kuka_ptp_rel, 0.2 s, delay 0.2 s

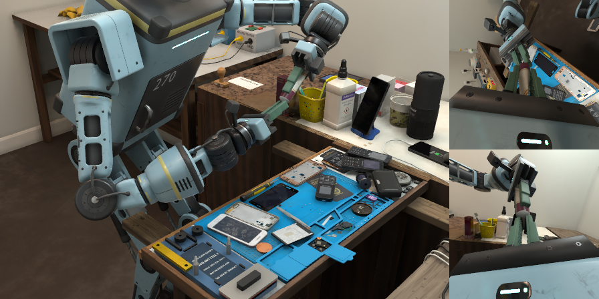R joints 41 29 -39 120 -58 19 -105, 431 8 989, 32 89 31, 83 -42 37, 11. L joints 113 46 -82 114 120 -54 58, 435 43 1018, -13 -76 -63, -5 64 -77, 21. Torso joints 400. Base. Camera 945 -1145 1535, -45 76 -47, 86 51 0

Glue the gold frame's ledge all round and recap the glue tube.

R: PTP_REL {A1 -2.80, A2 -2.56, A3 1.91, A4 0.16, A5 -2.07, A6 0.22, A7 -6.06}
R: GRIP(8.4)
L: PTP_REL {A1 2.28, A2 0.26, A3 -3.19, A4 0.25, A5 1.54, A6 1.97, A7 14.11}
L: GRIP(17.1)
SET_torso({t1 0.9})
